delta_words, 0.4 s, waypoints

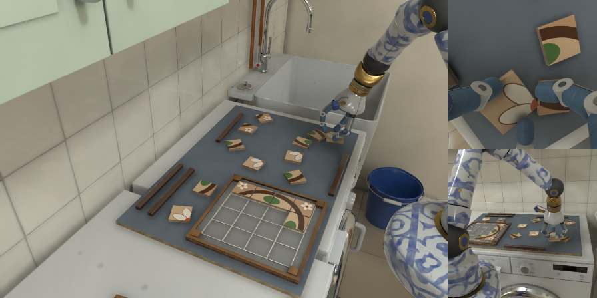R 347 579 988, -29 95 10, -18 -16 97, 39, tips 0 -29 146, 19 11 144, -25 18 147. Base. Camera 651, 1 55 83, 100 -2 0

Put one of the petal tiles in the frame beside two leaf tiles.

R left 68 near 104 tipnear 2 ccw 25 close 15t500506498i500500499m506493497 B500500500
